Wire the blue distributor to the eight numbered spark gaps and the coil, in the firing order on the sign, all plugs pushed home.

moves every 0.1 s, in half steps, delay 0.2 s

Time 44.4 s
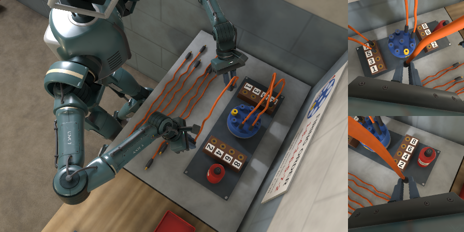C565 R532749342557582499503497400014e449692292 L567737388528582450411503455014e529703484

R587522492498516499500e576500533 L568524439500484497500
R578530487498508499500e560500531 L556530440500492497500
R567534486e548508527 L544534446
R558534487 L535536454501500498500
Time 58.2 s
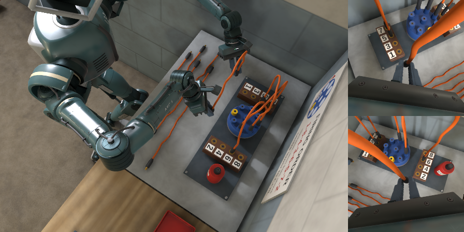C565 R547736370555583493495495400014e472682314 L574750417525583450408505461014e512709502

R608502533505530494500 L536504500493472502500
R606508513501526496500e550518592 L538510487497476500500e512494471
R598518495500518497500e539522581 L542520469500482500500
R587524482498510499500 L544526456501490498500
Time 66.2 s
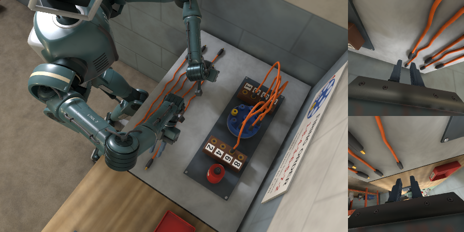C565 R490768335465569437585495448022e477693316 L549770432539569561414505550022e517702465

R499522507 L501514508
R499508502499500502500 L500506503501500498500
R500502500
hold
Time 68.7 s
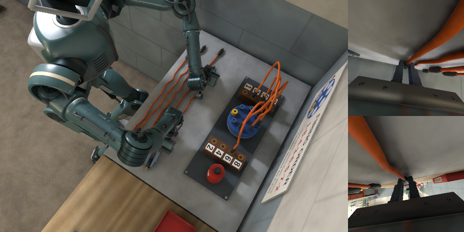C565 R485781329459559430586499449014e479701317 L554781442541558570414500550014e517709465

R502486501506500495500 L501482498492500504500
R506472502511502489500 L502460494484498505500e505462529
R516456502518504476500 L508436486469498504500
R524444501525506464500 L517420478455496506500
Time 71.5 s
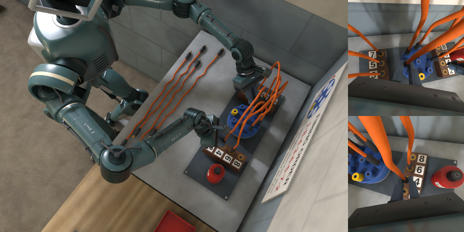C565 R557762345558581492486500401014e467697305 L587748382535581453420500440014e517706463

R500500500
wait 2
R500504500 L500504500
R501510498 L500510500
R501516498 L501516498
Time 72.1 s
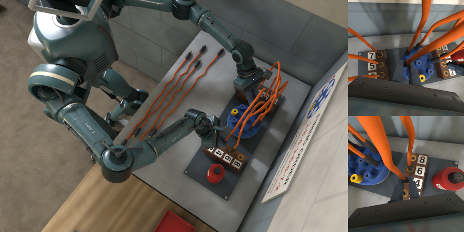C565 R557762345558581492486500401014e467698305 L587749381535581453420500440014e516707462

R501518498 L501518498
R500522500500500503500 L500522500502500501500
R498526499499500504500 L499528502503500502500
R497534498501500506500e506510505 L500536503505500504500
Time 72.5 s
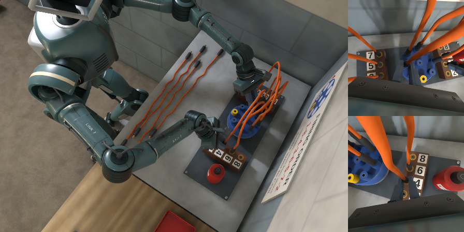C565 R558765345558581492486500401015e468699306 L587752381535581453420500440014e516708461

R495544496501500508500e506512505 L499550504505500506500
R494548495e508512509 L499552504507500508500
R494550495500502510500 L499554504
R495532496499502507500 L498536503
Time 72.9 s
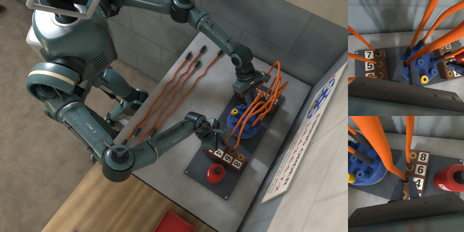C565 R558768345558581493486501401014e469700306 L587755381535581453420500440015e516710460

R497518498499500504500 L499520502504500505500
R498506499 L499508502502500501500
R498492499499500502500 L499496502500500500500
R500490500 L500492500
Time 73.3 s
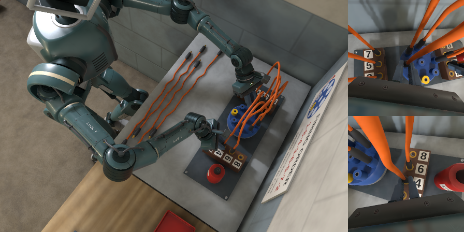C565 R558769345558581492486500401014e469700306 L587755381535581453420500440014e516710461

hold
hold
R499498502 L499498502
hold
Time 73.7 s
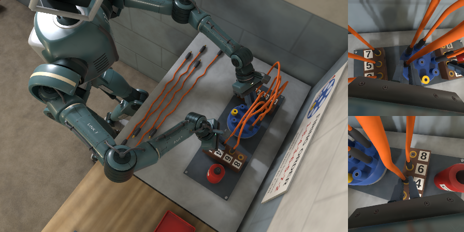C565 R558769345557582492486500401014e469700306 L587755381535581453420500440014e516710461

L497498500500500500500
hold
L500498500
hold
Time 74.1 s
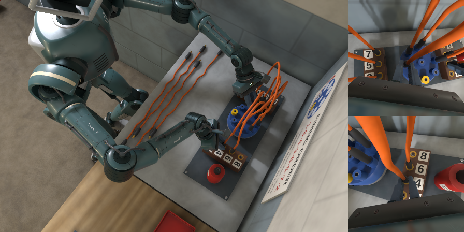C565 R558769345558581491486500401014e469700306 L587755381535581453420500440014e516710461

hold
hold
R500500500500500500510 L500500500498500499510
R500500500500500500508 L500500500498500499508
L499502502
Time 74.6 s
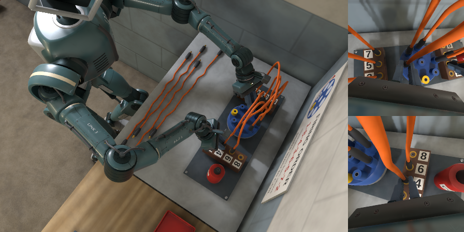C565 R558768345558581491486500401015e469700306 L587755381535581453420500440015e516710461

hold
R498500499
R498494499 L499496502
R497488500501500498500 L499490502
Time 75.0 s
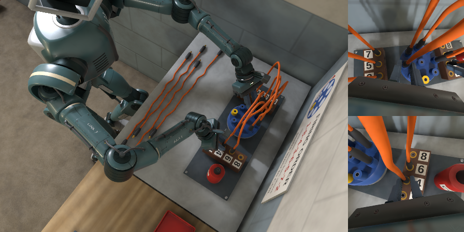C565 R558768345558581491486500401022e469700306 L587755381535581453420500440022e516710462

R493480502 L496480505
R489472501 L493474509
R478460503 L485462519
R462452506 L478454528
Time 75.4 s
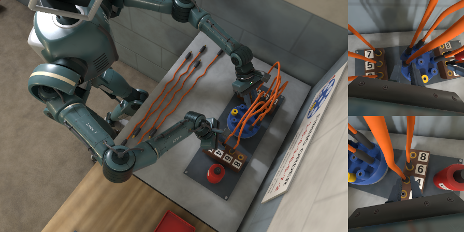C565 R557765345558581492486500401022e467699305 L586752382535581453420500440022e517708464

R444448510 L467448546
R432450513500498500500e458470473 L456450560500502500500
R423460514499490502500 L452460572503512500500
R424470517496480505500 L452470579503524500500e489488595
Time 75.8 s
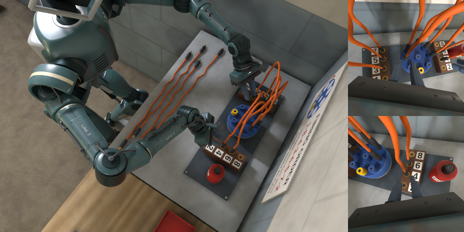C565 R547755347559581492486500401022e460693300 L581742389536581453420500440022e517704479

R436484514491470511500 L464484583511536496500e486490583
R451496511485462516500e482492494 L480496585520546490500e486492560
R468504506476460527500e505480506 L500506581534548486500
R477508500469462534500e530470523 L517512576543546480500
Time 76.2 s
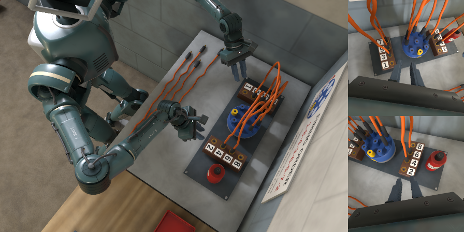C565 R532749350555583498503495400022e452690295 L572737406529583451410506457022e514702496

R479512501467464540500 L523518571549542479500
R472516504463468545500 L521526574553538480500
R459520514463470547500 L508530575557536481500
R449522524466472550500 L494534576561532484500
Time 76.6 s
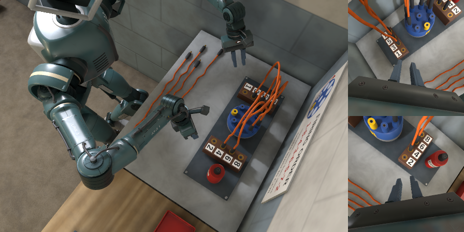C565 R527751350534594490534478409022e461684302 L575740423527592471404526494022e514698497

R437526532468474551500 L480540578561530486500
R428530538468476554500e565496573 L470546578561528489500
R423536541470480555500e566508581 L463552577565524492500e498490506
R424538543472484556500 L461558576566520493500
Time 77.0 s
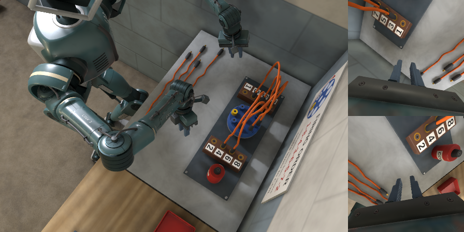C565 R515757355503595469560474425022e474683316 L572748439534594506410531530022e513696500

R431544540473486558500 L463564567568516494500
R439546536473490558500 L466570557565512495500
R452548529474494550500 L473572545558508494500
R466546522477496540500 L480570533549506492500
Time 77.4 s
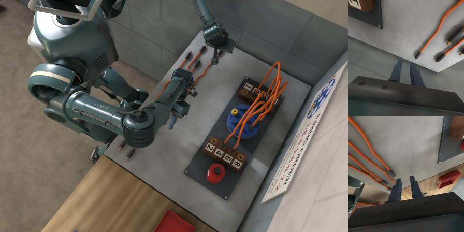C565 R499766364470580448577488438022e487691334 L564760454542580544417514554022e514698496

R481536511485498526500 L488552519532502492500
R491526505489500514500 L494536508518500493500
R496512502495500506500 L498518503
L500506500503500500500
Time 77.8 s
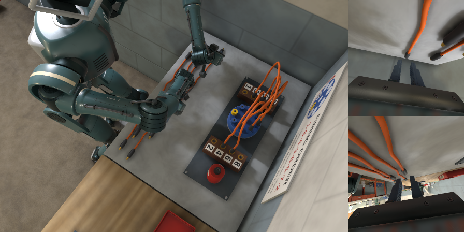C565 R493774368453561436580500440022e491703346 L561773460547560564419501559022e516705488

hold
L500500500
hold
R498506493 L505506506
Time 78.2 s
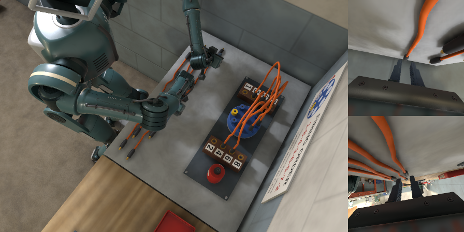C565 R492775368452559435580500440022e491703346 L560775461548558566419500559022e516706487

R494512485 L512512514
R487518477498500499500e497500488 L517518521499500502500
R485520473 L519522525
R487520475 L517520523
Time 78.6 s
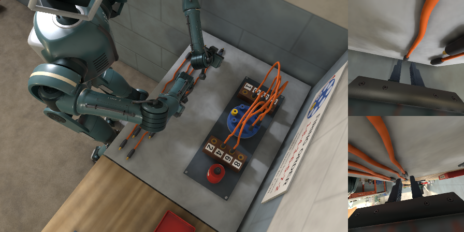C565 R491777366452559435580500440022e491704344 L562777463548559566419500559022e516707489

R487518480 L515518519
R490514487 L510512513e500498500
R495510491 L505508509
L503504502
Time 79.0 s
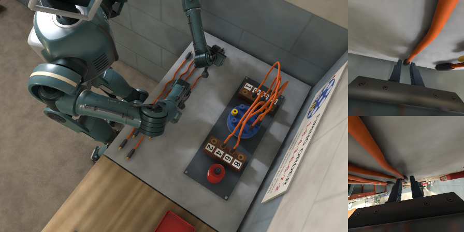C565 R489781361452559435580499440022e490705341 L566781467547559565419500559022e516708490

R498504496
hold
hold
R498504496500500500478 L502504501500500500478
hold
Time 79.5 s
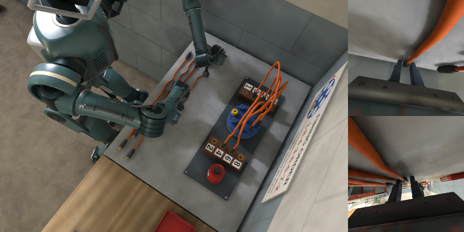C565 R488781361452559435580499441022e490705341 L566781468548559565419500559022e516708490

hold
hold
L499502502
R500502497 L499500502499500502500
R501494496504500498500 L500488497495500504500
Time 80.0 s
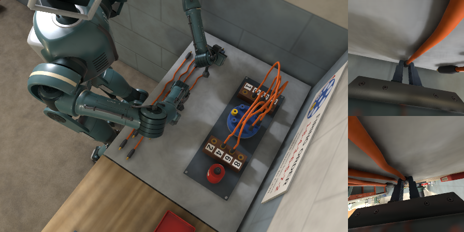C565 R488781361452559435580499440014e490705341 L566781468548559565419500559014e516708490

R502478494509502492500 L499468489488500506500
R507462488515502481500 L501446476477498507500
R518448476520504467500 L504428462463496509500
R531440463524506453500 L510416445450494509500
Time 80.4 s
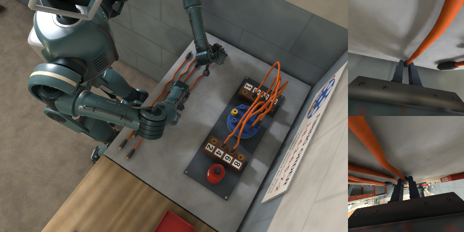C565 R489778360455564438580498440014e488699335 L566777466546564561419502559014e515703494

R542438452526510444500 L516412424438490508500
R556442444528514441500 L521418410433484509500
R566446440529518439500e401456403 L525424398430480509500e498482496
R571454444529522439500 L522434393433478509500
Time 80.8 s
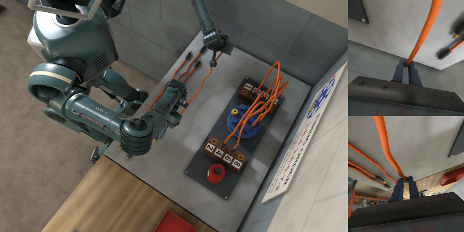C565 R496766351479586454573482434014e473685313 L569759453539586533415519550014e513697500

R574458453531526440500 L518440392435474513500
R572464469531528443500 L510452399438470515500
R567470489533530447500 L499460406438468518500
R562476508535532451500 L486466413440466519500
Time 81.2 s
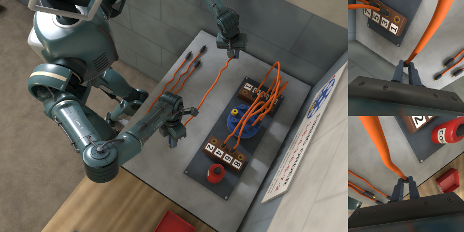C565 R512756340514596476549472418014e454683298 L573745431529595494407530521014e514696495

R560480524537534453500 L472470418443462522500e500516503
R565484527536538457500e492518491 L466478426449460524500
R574488519531540463500e516508505 L469484438458458521500
R588492504524536473500e535508514 L478490450467458517500
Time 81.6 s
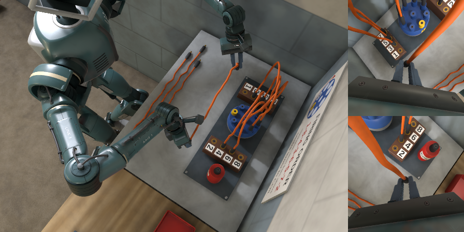C565 R525751342544589494518484403014e448688294 L569738412522589460403517484014e515700495

R594500487516526482500e540508521 L488500463479460511500
R590502471509506492500 L500502470488468506500
R578506464504482498500 L508506473496478502500
R564510466501462498500 L516508477500488500500
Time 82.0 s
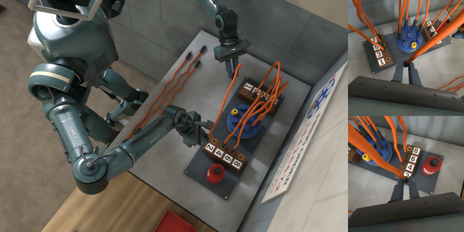C565 R544749342558581496495499400014e456690297 L566737402527581449411501454014e515701495

R550512471501450498500 L516510477
R544514473500444500500 L516514477
R543518477500444500500 L518518471
R549522482500444497500 L521524463
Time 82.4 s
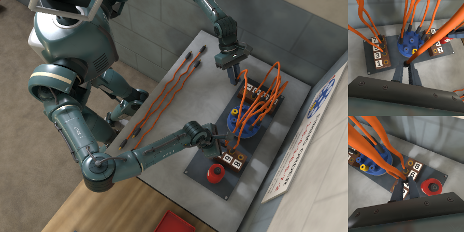C565 R557751336557581514524501403014e458695298 L569738397531581450415500447014e516702489

R551526489500450497500 L525528458
R551528496498460499500 L527532458
R545526504498470499500 L524532463
R538524507498482499500 L519528469
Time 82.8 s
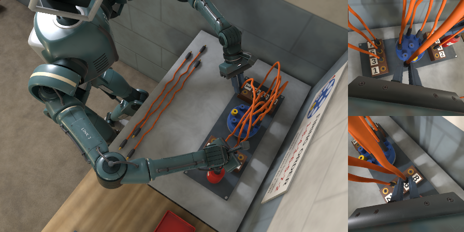C565 R567756332548581535558501418014e468705306 L574744389530581450415500447014e517705478

R525516504498492499500 L512516479
R515510504 L506510489
L502504497
L501502498
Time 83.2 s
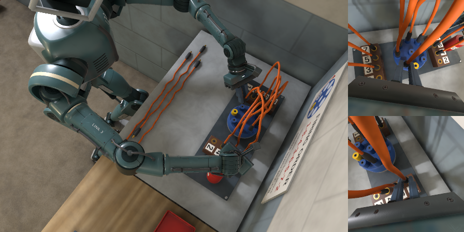C565 R574761334543581539567500426014e475709314 L577749383531581450415500447014e517707472

R500500500
hold
hold
R500504500 L500504500
R498510499 L500508500
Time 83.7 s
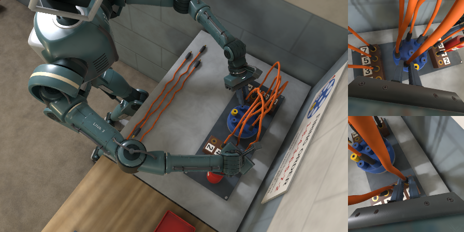C565 R575761334544581539567500426014e476709314 L578749383531581450415500447014e517707471

R498518499 L500514500
R498520499e499504502 L501516498
R499524502e505504504 L500522500
R498526499500500503500 L499528502502500501500
